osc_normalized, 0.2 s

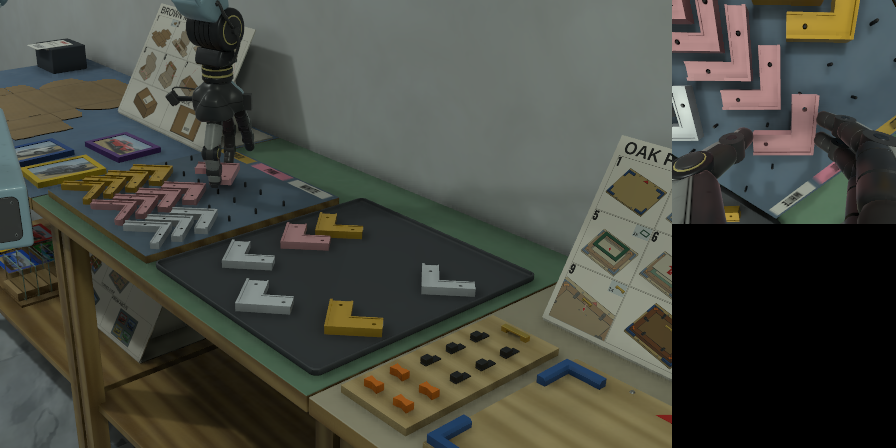R 578 477 66, 1 3 -100, 51 86 3, 82, tips 0 -54 176, 30 50 178, 0 51 178, -30 113 166. Base. Camera 117 -1204 693, 36 85 -40, 92 -39 1

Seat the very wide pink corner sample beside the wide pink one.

[-0.053, 0.026, -0.038, -0.012, 0.003, 0.013, 0.13, 0.000, 0.000, 0.000, 0.000, 0.000, 0.000, 0.000, 0.000, 0.000, 0.000, 0.000, 0.000, 0.000, 0.000, 0.000]
